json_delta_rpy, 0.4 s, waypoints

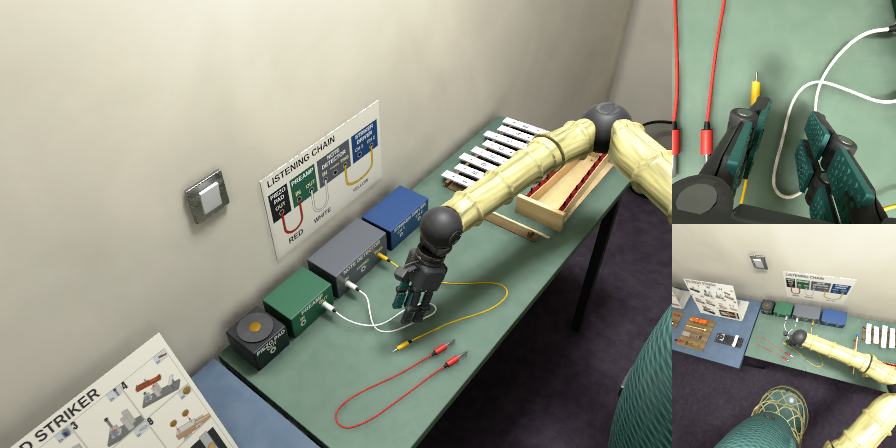R 656 -3 75, 14 30 -94, 86 -50 -3, 36. Camera 143 692 1133, 53 -52 -67, -75 -66 -9

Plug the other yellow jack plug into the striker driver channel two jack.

{"arm": {"position": {"x": -22.0, "y": 39.9, "z": -21.3}, "rotation": {"roll": -18.0, "pitch": 7.5, "yaw": 14.2}}}
